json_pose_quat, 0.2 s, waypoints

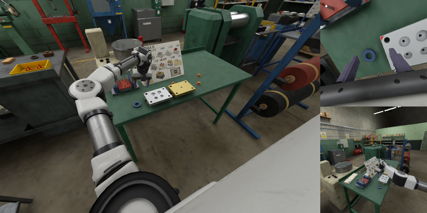R 866 -193 136, 17 13 -98, -15 -97 -16, 70. Base. Head -26 47. Camera 243 -35 605, 62 -30 -73, -43 -90 0
{"arm": {"position": [0.866, -0.193, 0.136], "rotation": [0.074, -0.991, 0.084, -0.078], "gripper": 0.070}, "base": [0.000, 0.000, 0.000], "head": [-0.448, 0.818]}

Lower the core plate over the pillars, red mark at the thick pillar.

{"arm": {"position": [0.853, -0.205, 0.131], "rotation": [0.119, -0.976, 0.136, -0.123]}}
